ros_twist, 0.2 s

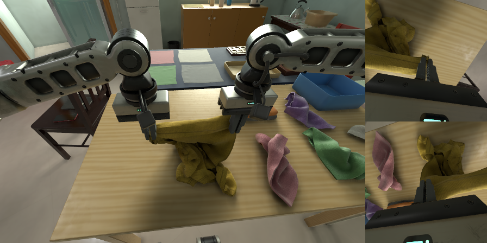R 372 -178 932, 0 0 -100, 1 100 0, 4. L 374 51 931, -1 0 -100, 1 100 0, 5. Base. Head -6 46. Camera 120 -8 1233, 69 -7 -72, -10 -99 0

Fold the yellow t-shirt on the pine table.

right_twist: {linear: {x: 0.119, y: 0.011, z: 0.053}, angular: {x: 0.00, y: 0.00, z: 0.00}}
right_gripper: {position: 0.005}
left_twist: {linear: {x: 0.128, y: 0.014, z: 0.058}, angular: {x: 0.00, y: 0.00, z: 0.00}}
left_gripper: {position: 0.004}
cmd_vel: {linear: {x: 0.000, y: 0.000}, angular: {z: 0.00}}
head: {pan: 0.00, tilt: 0.00}
